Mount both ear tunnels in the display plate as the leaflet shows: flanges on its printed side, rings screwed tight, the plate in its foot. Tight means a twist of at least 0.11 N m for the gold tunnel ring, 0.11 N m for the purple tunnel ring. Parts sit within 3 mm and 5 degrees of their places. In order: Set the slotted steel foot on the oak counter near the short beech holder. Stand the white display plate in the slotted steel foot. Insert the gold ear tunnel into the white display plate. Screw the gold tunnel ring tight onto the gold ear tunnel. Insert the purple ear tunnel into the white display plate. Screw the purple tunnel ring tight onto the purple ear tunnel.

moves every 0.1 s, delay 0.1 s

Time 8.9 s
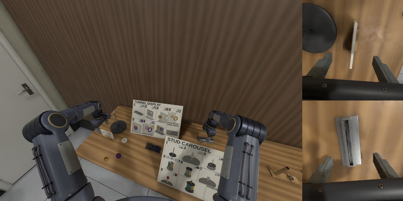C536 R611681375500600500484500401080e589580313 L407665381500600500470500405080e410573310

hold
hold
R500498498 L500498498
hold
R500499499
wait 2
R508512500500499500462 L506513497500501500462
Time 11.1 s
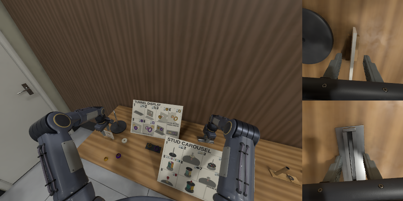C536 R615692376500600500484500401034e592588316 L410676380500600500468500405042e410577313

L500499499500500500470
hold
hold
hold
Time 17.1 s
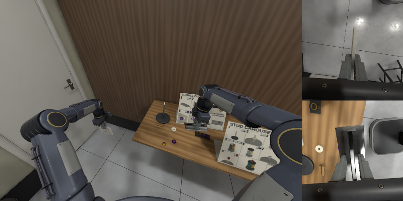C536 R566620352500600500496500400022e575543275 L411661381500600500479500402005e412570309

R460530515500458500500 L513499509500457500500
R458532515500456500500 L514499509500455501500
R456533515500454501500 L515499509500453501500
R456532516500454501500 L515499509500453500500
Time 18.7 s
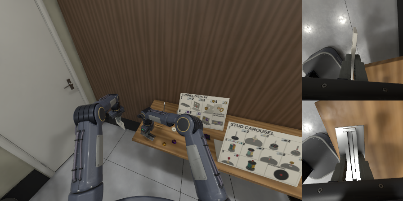C536 R493681379500600500548501588022e543588324 L435662398500600500557500582005e441574324

R496520501501489500500 L507499503500480500500
R502510500 L504499501501489500500
hold
hold
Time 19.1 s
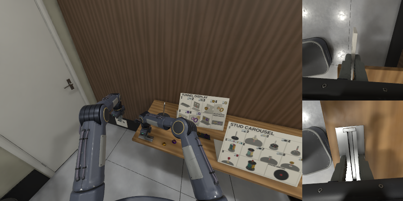C536 R491689380500600500534500594022e540597327 L437662400500600501534499594005e444575326

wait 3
L501498498
R502497498
L502498498
hold
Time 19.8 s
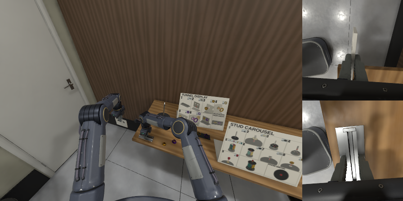C536 R491689380500600500534500594022e540597327 L437662399500600501535499594005e444575325

R501498499
hold
R501501499
R501506499
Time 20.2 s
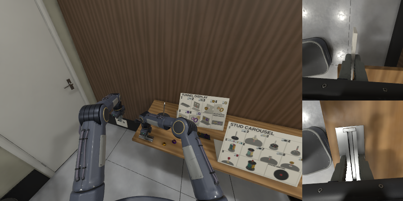C536 R491689380500600500534500594022e540597327 L437662399500600501535499594005e444574325

R501508499
R501506499499500500500
R501504499499500500524
R500502499500500500500
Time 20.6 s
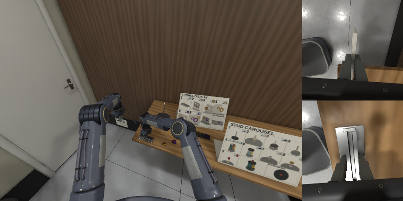C536 R491692380500600499534500594022e539599328 L437662399500600501535499594005e444574326

hold
hold
R501501498 L500499499
hold
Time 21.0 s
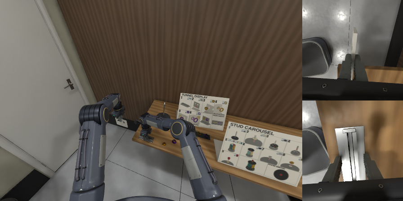C536 R491693380500600499534500594046e539600328 L437662399500600501535499594005e444575326

hold
hold
R502486499 L516499493
R506473499 L532500487
R522467496 L546499482
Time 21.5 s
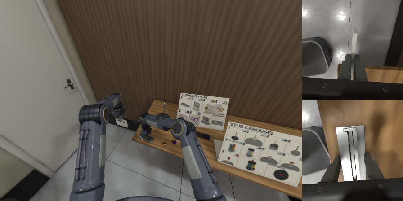C536 R491691380500600499534500594046e540598328 L440662398500600500535499594005e445573325

R540468494 L555499478
R554471494 L561499476499500500500
R559476494 L561500477
R561477493 L561501477
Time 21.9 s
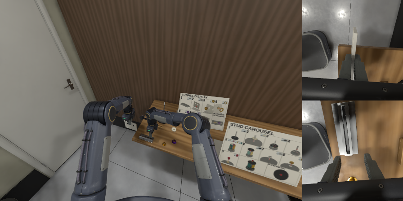C536 R506678378500600500534500594046e552585324 L461662390500600500535500594005e455567321

R563477493 L560502476
R561478493e541484482 L553503479
R560478493e539486480 L545507482
R555480493e532488481 L527513489
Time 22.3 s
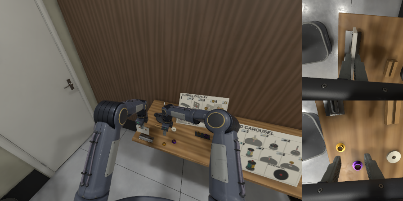C536 R532668376500600500534500594046e571575317 L487664381500600500535500594005e468564317

R547483494 L511516495
R535487496 L502511498
R525490497 L499503499
R513494497
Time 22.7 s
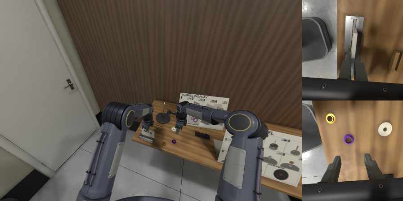C536 R553661374500600500534500594046e583570309 L494669379500600500535500594005e472566317

hold
hold
hold
hold
hold
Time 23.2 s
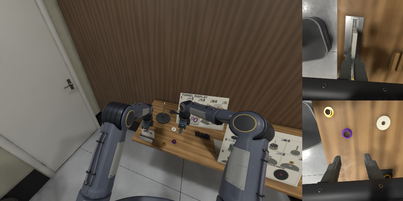C536 R556659374500600499534501594046e584569307 L494669379500600500535500594005e472566317

R498500499 L498499499
hold
R498499499
hold
hold
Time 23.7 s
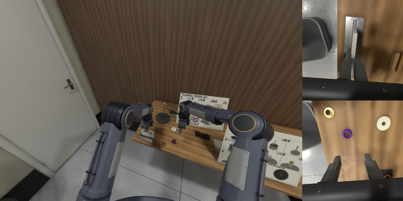C536 R556660374500600499534501594046e584569308 L494669379500600500535500594005e472566317

L493503502502500503500
L488506504503500506500
L491505503
hold
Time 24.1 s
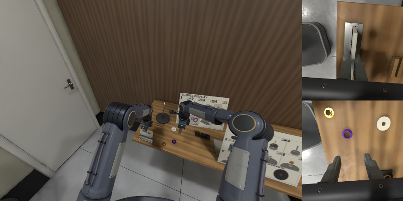C536 R556660374500600499534501594046e584569308 L491671380495600502535500594005e473567317

hold
L499499499
hold
L499501499
L499504499
L500505498500499501500
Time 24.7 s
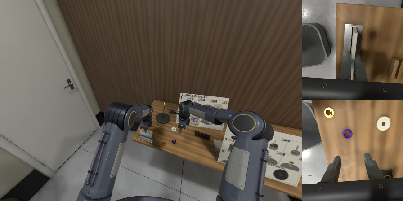C536 R556660374500600499534500594046e584569308 L490672380495600502535500594005e474567318

L500504498
L502503498
L503502498500500499500
L502502498499500497500
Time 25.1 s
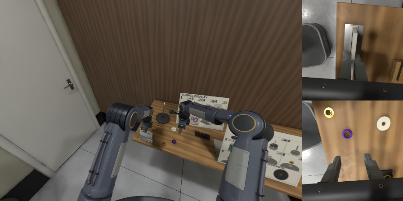C536 R556660374500600499534501594046e584569308 L491674380494600502534500594005e475568318

L498502499499500496500
L498502500499500496500
L498503500499500497500
L499504499
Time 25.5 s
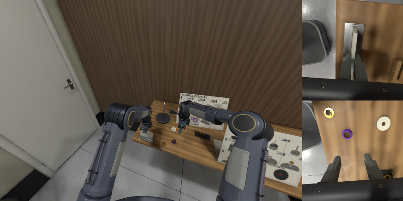C536 R556660374500600499534500594046e584569308 L491675380498600501534500594005e473569319

L499505499
hold
hold
hold
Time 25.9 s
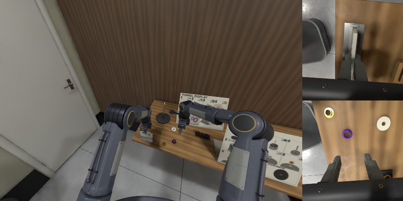C536 R556660374500600499534501594046e584569308 L491677380500600500534500594005e472570320

L500499499500500500529
hold
hold
hold
hold
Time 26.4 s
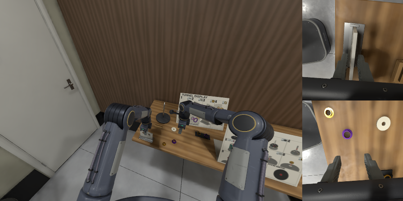C536 R556660374500600499534501594046e584569308 L491677380500600500534500594026e472570320

hold
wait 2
R485506495500510500534 L499487499
R468513491500522500500 L496474499
R452520486500532499500 L480468500
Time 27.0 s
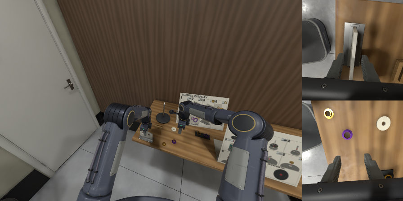C536 R554661373500600499540501592046e583569308 L491675380500600500534500594034e471569320

R447525485500538500500 L462471501
R451529486501537500500 L454477502
R461532489501533500500 L455483501
R477530493500522500500 L464489500
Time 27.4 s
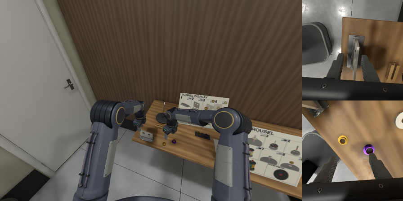C536 R533671368500600500580500560071e569569313 L478663381500600500534500594034e463562315

R493524497500510500500 L475493500
R500513499 L488496500
L497498499
hold
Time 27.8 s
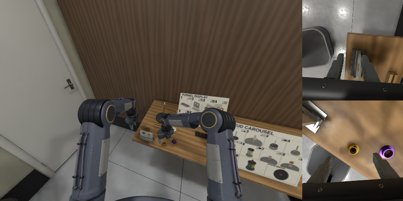C536 R528682366501600500591500542080e563573317 L466660381500600500534500594034e457560314

hold
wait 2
R501499499
L501499499
hold
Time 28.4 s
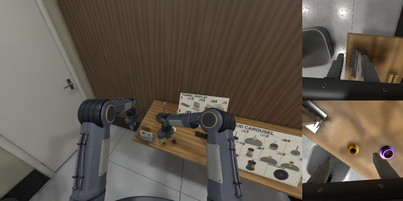C536 R528682366500600500591500543080e563573317 L466660381500600500534500594034e457560314

hold
hold
R501513500500500500468
R501526500
R501527500
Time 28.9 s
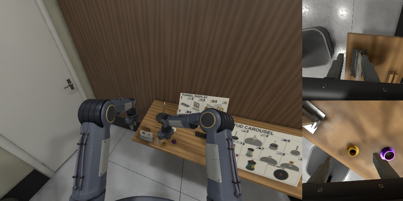C536 R528686366501600499590500543080e563574318 L466660381500600500534500594034e457560314

R500520500e501515509
R500511499e502510506
hold
L500500499
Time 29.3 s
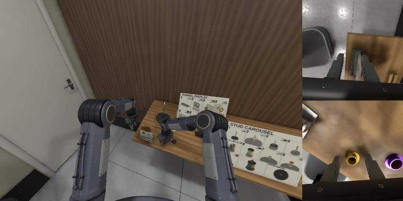C536 R528694366500600500591500542048e562580321 L466660381500600500534500594034e457560314

hold
hold
hold
R500500499500500501460
R500500499500500500460
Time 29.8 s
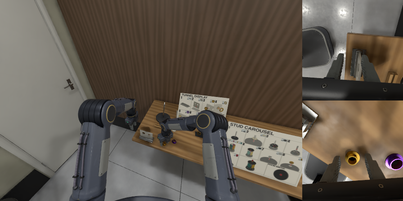C536 R528693366500600500590500543048e562580321 L466660381500600500534500594034e457560314

R500499499500500500460
hold
R500499499500500500463
hold
